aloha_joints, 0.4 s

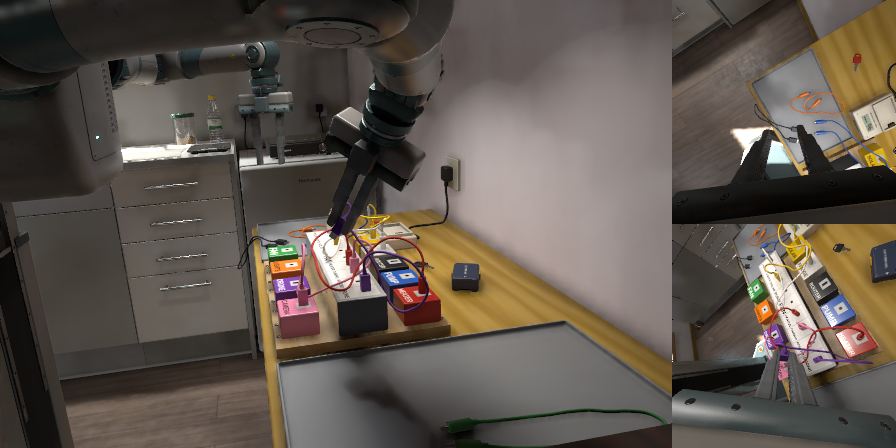R joints 93 45 -104 115 117 -58 7, 469 -94 190, -28 48 -83, 71 -48 -52, 14. L joints 97 89 -96 127 -89 91 -73, 397 491 213, -1 0 -100, 94 -35 -1, 46. Torso joints 713. Base. Camera 334 -862 400, 16 95 -26, 98 -18 -6
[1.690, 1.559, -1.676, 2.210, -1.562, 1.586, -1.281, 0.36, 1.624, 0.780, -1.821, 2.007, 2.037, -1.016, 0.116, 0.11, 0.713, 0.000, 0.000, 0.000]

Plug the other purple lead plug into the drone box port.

[1.693, 1.559, -1.677, 2.210, -1.561, 1.586, -1.281, 0.36, 1.583, 0.749, -1.823, 2.298, 1.594, -0.718, 0.171, 0.00, 0.712, 0.000, 0.000, 0.000]
